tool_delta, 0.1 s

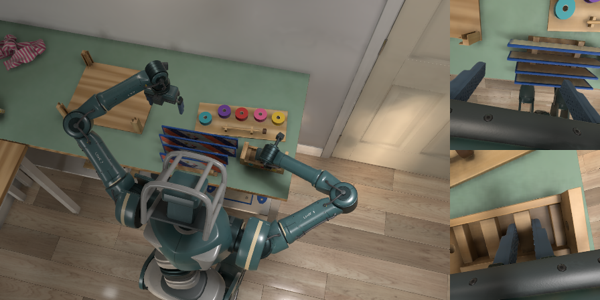R 143 1571 704, 9 94 32, 96 0 -27, 22. L -252 1333 818, 0 100 0, 94 0 -34, 110. Base. Camera 1601, -2 90 43, 100 3 0

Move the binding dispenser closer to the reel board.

R500500500500500500513 L500500500 B500500500
